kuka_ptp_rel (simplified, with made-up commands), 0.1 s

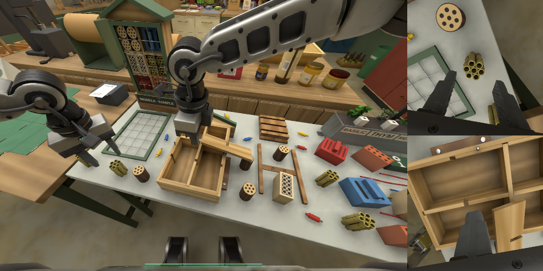R joints 116 8 -112 102 -67 69 9, 362 24 145, 0 0 -100, 97 -24 0, 0. L joints 107 74 -112 128 -89 83 -86, 334 284 105, 0 0 -100, -65 76 0, 50. Torso joints 392. Base. Head 0 49. Camera 118 0 442, 66 0 -75, 0 -100 0

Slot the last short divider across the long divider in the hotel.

R: PTP_REL {A1 -0.87, A2 2.11, A3 -0.03, A4 -0.04, A5 0.34, A6 -0.17, A7 -1.84}
R: GRIP(40.0)
L: PTP_REL {A1 0.00, A2 0.05, A3 -0.01, A4 0.01, A5 -0.01, A6 -0.01, A7 -0.04}
